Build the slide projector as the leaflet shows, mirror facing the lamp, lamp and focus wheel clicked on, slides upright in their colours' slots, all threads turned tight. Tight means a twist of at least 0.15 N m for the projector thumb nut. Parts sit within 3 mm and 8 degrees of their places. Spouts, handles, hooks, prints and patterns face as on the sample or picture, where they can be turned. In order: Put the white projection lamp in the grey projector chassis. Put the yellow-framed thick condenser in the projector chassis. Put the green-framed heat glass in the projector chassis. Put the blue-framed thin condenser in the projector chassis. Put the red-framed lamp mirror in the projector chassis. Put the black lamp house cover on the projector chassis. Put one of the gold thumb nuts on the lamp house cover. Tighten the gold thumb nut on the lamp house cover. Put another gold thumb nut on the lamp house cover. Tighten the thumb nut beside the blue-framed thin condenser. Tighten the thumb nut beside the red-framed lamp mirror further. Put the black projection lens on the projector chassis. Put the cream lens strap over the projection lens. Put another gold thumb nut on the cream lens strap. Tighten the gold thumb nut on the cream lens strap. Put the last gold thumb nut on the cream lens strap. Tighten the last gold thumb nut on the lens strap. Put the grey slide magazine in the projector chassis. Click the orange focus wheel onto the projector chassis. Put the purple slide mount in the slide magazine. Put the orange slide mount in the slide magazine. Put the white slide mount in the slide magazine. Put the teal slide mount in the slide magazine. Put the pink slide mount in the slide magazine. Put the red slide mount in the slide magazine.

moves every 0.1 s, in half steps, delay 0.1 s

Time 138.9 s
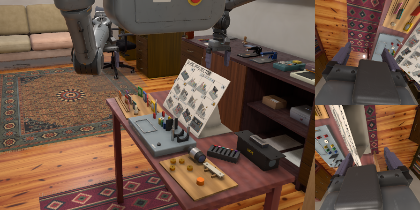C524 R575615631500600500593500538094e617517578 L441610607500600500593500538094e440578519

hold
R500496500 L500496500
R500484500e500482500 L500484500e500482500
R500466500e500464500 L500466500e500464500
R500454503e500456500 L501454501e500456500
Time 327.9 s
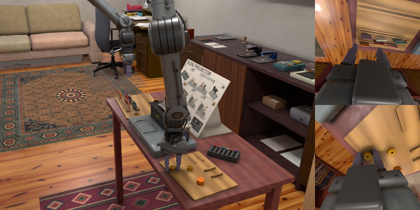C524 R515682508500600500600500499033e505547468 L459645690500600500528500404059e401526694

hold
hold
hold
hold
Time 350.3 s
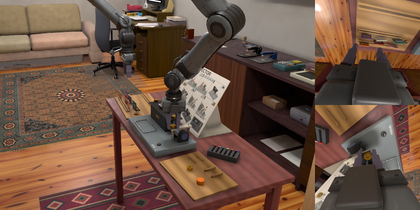C524 R517660554500600501401500489026e552542502 L459645690500600500528500404059e401526694

R500500500500560500500
R500500500499586502500
R500500500499602502500
R500500500500608500500
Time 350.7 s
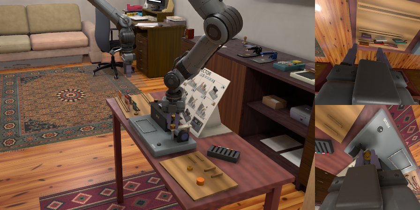C524 R517660554500600500407500537021e546545496 L459645690500600500528500404059e401526694

R500500500500608500500
R500500500500608500500
R500500500500608500500
R500500500500610500500
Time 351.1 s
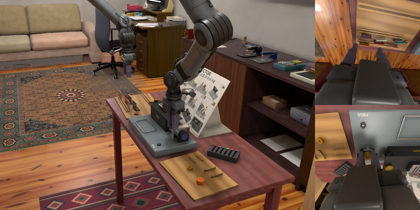C524 R517660554500600500464500593021e537548489 L459645690500600500528500404059e401526694

R500500500500610500500
R500500500500608500500
R500500500499608502500
R501500498499608502500
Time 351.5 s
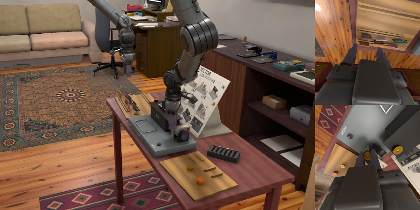C524 R517660554500600500536500593021e528551485 L459645690500600500528500404059e401526694

R501500498500608500500
R501500498500608500500
R501500498499608502500
R501500498499608502500
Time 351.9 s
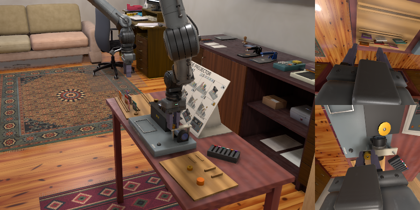C524 R517660554500600500596500527021e510555481 L458645690500600500528500404059e401526694

R500500500499608502500
R500500500499608502500
R500500500499608502500
R500500500500608500500
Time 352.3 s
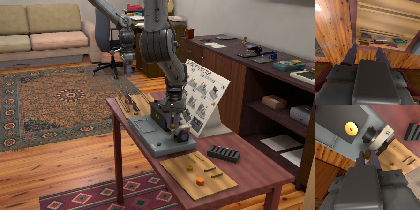C524 R517660554500600500585500447021e492557482 L458645690500600500528500404059e401526694

R500500500500608500500
R500500500499608502500
R500500500499608502500
R500500500500608500500
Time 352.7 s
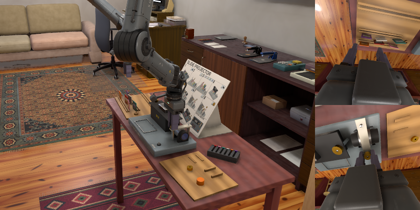C524 R517661554499600500518500402021e474558490 L458645690500600500528500404059e401526694

R500500500500608500500
R500500500500610500500e438498561
R500500500500608500500
R500500500500594500500
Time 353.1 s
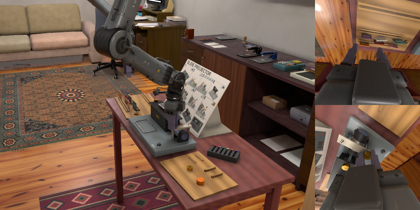C524 R517661554499600501440500420023e460557504 L459645690500600500528500404059e401526694

R497500501500574500500
R498500499500542500500
hold
hold
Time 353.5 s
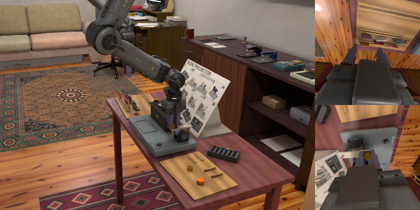C524 R517661554500600501412500453021e455556512 L459645690500600500528500404059e401526694

R501500498498514499500
R501500498498526499500
R500500500500530500500e496498509
R498500499500530500500e501500498
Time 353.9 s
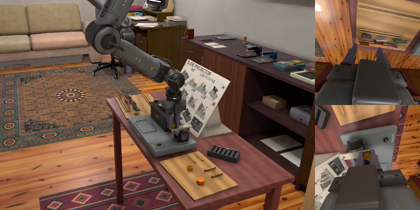C524 R517661554500600501407500464022e454556514 L459645690500600500528500404059e401526694

R500500500500520500500
hold
hold
R500500500500500500510
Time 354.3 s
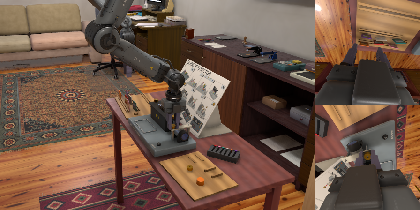C524 R517661554500600501403500475022e454556514 L459645690500600500528500404059e401526694

R500500500500500500507
hold
hold
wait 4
R500478500500500500504
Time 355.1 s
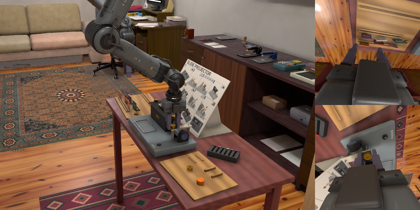C524 R517661554500600501403500475029e454556514 L459645690500600500528500404059e401526694

R501456498
R504446484499492502500
R509444469499482502500
R519466443500474500500e486484466
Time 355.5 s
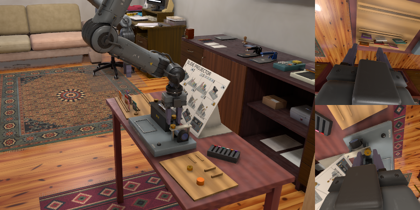C524 R517653553500600501404500472033e452554510 L458645690500600500528500404059e401526694

R525496424500468500500
R526522416500464500500
R526536417500464500500
R524542421500466500500
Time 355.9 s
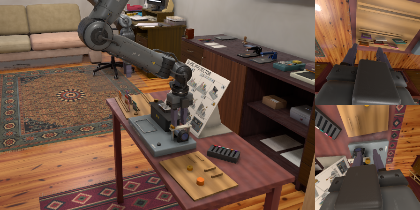C524 R522650537499600500413500451033e449552506 L459645690500600500528500404059e401526694

R525544424500466500500
R520542435500470500500e533514477
R518538447501476498500e533512473
R515536454501478498500
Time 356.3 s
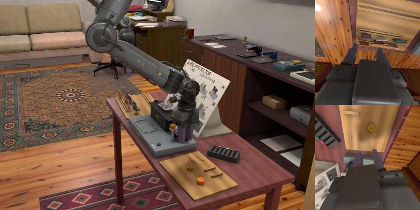C524 R527660521499600500428500431033e455555505 L459645690500600500528500404059e401526694

R512536460500478500500
R512538462500480500500
R512540466500480500500
R507540477500482500500
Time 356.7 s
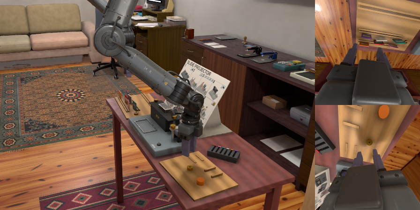C524 R530668512500600501440500420033e462557499 L459645690500600500528500404059e401526694

R505534489500486500500
R502520496
hold
hold
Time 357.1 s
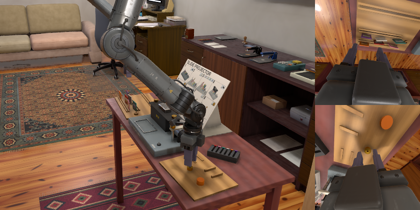C524 R532675508500600500449500414033e468558497 L459645690500600500528500404059e401526694

hold
R498508499
R497516501498498499500
R499522502
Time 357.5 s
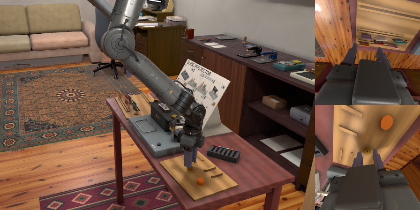C524 R531676508500600500449500414033e468558497 L459645690500600500528500404059e401526694

R502526501
R501524498
R500518500
R499510502
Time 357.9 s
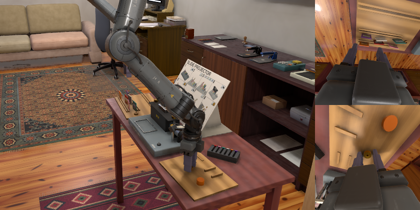C524 R531682508500600500449500414033e472560497 L459645690500600500528500404059e401526694

R500504500
hold
R500500500500500500467
hold
hold
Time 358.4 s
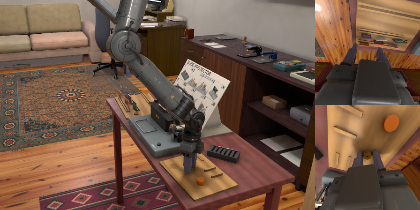C524 R531682508500600500450500414033e472560498 L459645690500600500528500404059e401526694

hold
hold
hold
hold
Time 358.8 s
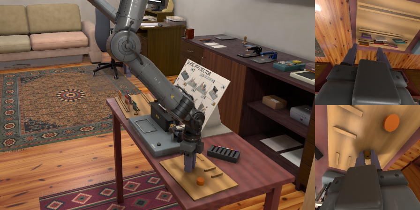C524 R531682509500600500450500414021e472560498 L459645690500600500528500404059e401526694

hold
R500480500
R500456504500496500500
R498432514500484500500
R501416529500474500500
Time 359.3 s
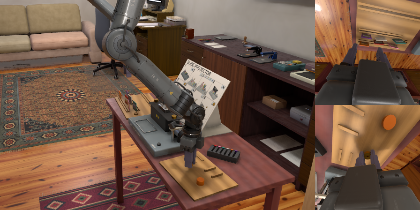C524 R531676509500600500452500412021e469559497 L459645690500600500528500404059e401526694

R503416549500468500500e473478476
R504424569500464500500e487486479
R505436582500464500500e502496486
R505448593502464501500e516504492
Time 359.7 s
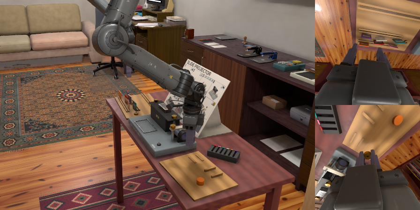C524 R532657524501600499478500402021e463554491 L459645690500600500528500404059e401526694

R504460599502464501500
R505470602500464500500
R505478602500464500500
R506484600500464500500
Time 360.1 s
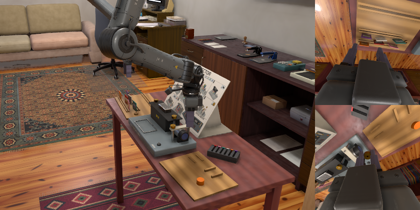C524 R533649546501600500506500400021e472558491 L459645690500600500528500404059e401526694

R505496587499470502500
R504506569499476502500
R503518540502486501500
R501526513502494501500
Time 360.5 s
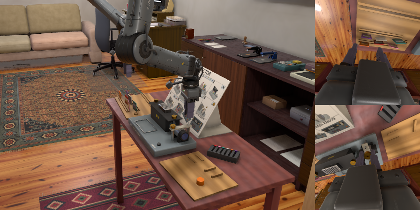C524 R534650561500600499524499403021e482562496 L459645690500600500528500404059e401526694

R499520502
hold
hold
hold
R501510498
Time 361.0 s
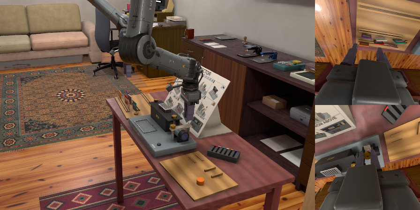C524 R534653561500600500525500403021e483562496 L459645690500600500528500404059e401526694

R501520498501498498500
R502522501
R503522499
R500520500
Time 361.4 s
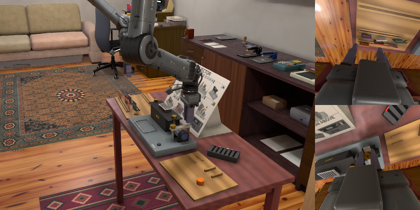C524 R535657561501600500526500403021e486563496 L459645690500600500528500404059e401526694

R498516499
R500510500
hold
hold
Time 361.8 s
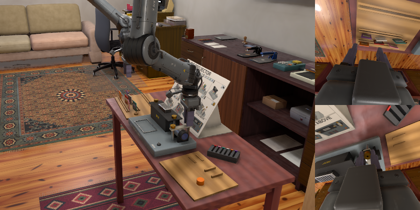C524 R534660561501600500526500403021e487563497 L459645690500600500528500404059e401526694

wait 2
R500502500500530500500
R500502500500560500500
R500502500500584500500
R500502500500598500500e454502537
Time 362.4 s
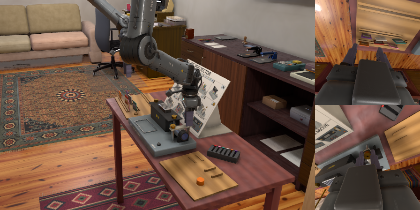C524 R534660561501600500497500400021e481563501 L458645690500600500528500404059e401526694

R500502500502604501500
R500502500502604501500
R501502498500592500500
R499502497500572500500
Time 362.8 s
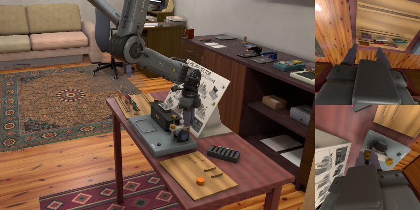C524 R534660561501600500429500430021e472563511 L458645690500600500528500404059e401526694

R499502497500542500500
hold
hold
R499502497500504500510
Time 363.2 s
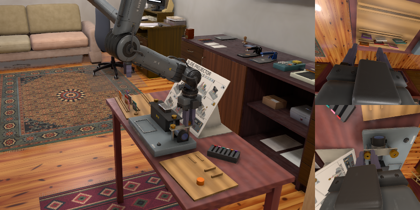C524 R534660561500600500413500450021e470563514 L459645690500600500528500404059e401526694

R499502497500502500508
R499502497500474500500e510500480
R499502497500442500500
R501500498500416500500
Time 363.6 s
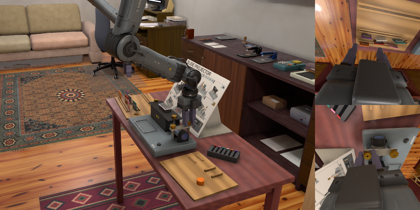C524 R534660561500600500417500445031e471563513 L458645690500600500528500404059e401526694

R501498503500400500500
R501498503500394500500e549500449
R500500500500394500500
R501500498499394502500
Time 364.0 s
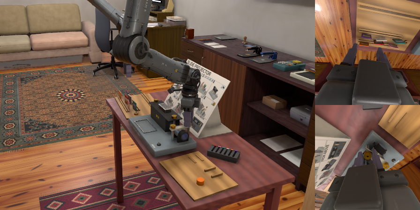C524 R534660561501600500474500403029e479563502 L459645690500600500528500404059e401526694

R500500500499392502500
R501500503501392503500
R500500500501394503500e572492473
R500500500500394500500
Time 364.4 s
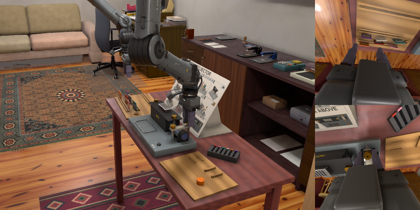C524 R534660561500600500562500421029e497562493 L459645690500600500528500404059e401526694

R501500498500394500500
R499500502499394502500
R499500502499394502500
R502500501500394500500
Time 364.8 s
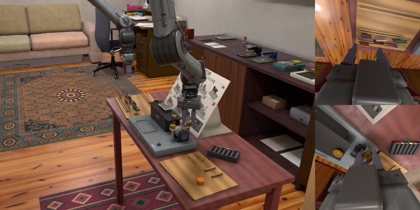C524 R534660561501600500598499481029e510559490 L459645690500600500528500404059e401526694

R500500500500394500500
R500500500500394500500
R500500500499394502500
R500500500499394502500
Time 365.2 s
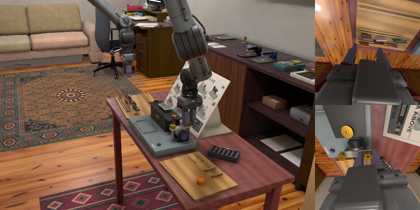C524 R534660561501600500581499559029e525555490 L459645690500600500528500404059e401526694

R499498502500392500500
R500500500500392500500
R500500500500394500500
R500500500500394500500
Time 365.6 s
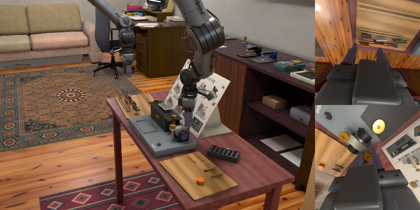C524 R534660561501600500502500600029e540549494 L459645690500600500528500404059e401526694

R500500500500394500500
R501500503498392499500
R501498503498392499500
R499498502499392502500
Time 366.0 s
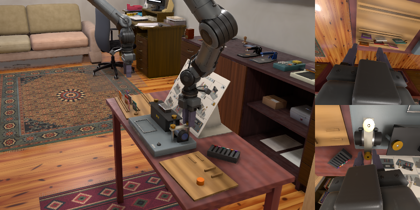C524 R535660561501600500428501569029e549545500 L459645690500600500528500404059e401526694

R500500500499394502500
R500500500500394500500
R500500500500396500500
R500500500500408500500
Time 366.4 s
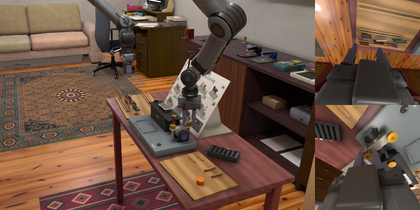C524 R535660561501600500400501505029e554541505 L459645690500600500528500404059e401526694

R500500500500426500472
R498500499500456500500
hold
R500500500499524502500
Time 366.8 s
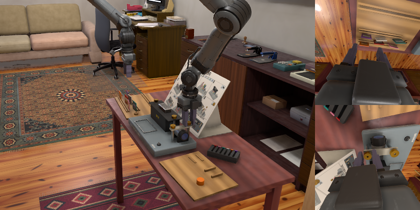C524 R535660561501600501412501452028e559538509 L459645690500600500528500404059e401526694

R500500500499558502500
R500500500500586500500
R500500500500602500500
R500500500500606500500
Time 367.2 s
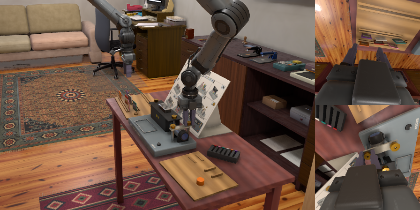C524 R535660561501600500400501499021e554542504 L459645690500600500528500404059e401526694

R500500500500606500500
R500500500500608500500
R500500500500608500500
R500500500502608501500
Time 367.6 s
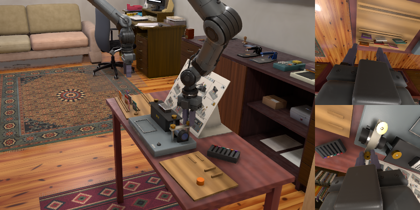C524 R535660561501600500424501565021e548545500 L459645690500600500528500404059e401526694

R500500500502608501500
R500500500500608500500
R500500500500608500500
R500500500501608498500
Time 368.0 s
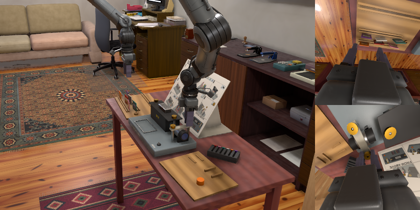C524 R535660561500600500496500600021e540550495 L459645690500600500528500404059e401526694

R500500500501606498500
R500500500500606500500
R500500500502608501500e434522486
R500500500503608499500
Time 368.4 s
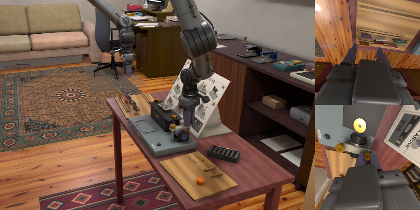C524 R535660561500600499570500571021e529554491 L459645690500600500528500404059e401526694

R500500500501608498500
R500500500500606500500
R500500500500606500500
R500500500501608498500
